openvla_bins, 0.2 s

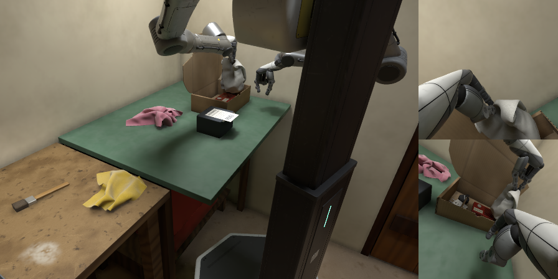R 245 -222 1276, -3 87 50, -68 -38 63, 17, tips 15 28 134, 17 74 136, 7 47 80, -11 43 71. L 115 -396 1361, 18 58 80, -42 78 -47, 0, tips 16 -37 134, 19 -53 135, 7 -48 68, -11 -47 60. Base. Camera 1350, 3 -87 -50

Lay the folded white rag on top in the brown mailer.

128 128 128 128 128 128 41 128 128 128 128 128 128 128 128 128 128 128 128 125 141 131 126 128 129 0 128 128 128 128 128 128 128 128 128 128 128 128 128 128 128
